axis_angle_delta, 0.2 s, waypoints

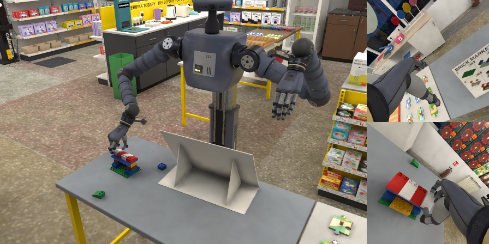R 505 -258 76, 11 -2 -99, 99 -7 11, 26, tips 16 20 107, 16 77 108, 6 45 63, -11 43 56, -22 41 51. L 381 477 443, 0 0 -100, -100 0 0, 96, tips 15 12 123, 21 -106 124, 4 -106 125, -13 -107 122, -28 -104 102. Base. Camera 1394 768 907, -73 -51 -45, -57 82 -2

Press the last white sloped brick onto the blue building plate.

right position: 0.1 0.0 -0.6; rotation: 0.07 1.00 0.00 3.8; gripper: 1.1; thumb: 0.0 1.2 -0.6; index: 0.2 -1.4 -0.4; middle: 0.0 0.0 0.0; ring: 0.0 0.0 0.0; little: 0.1 -0.1 0.1
left position: 0.0 0.0 0.0
base: 0.0 0.0 0.0
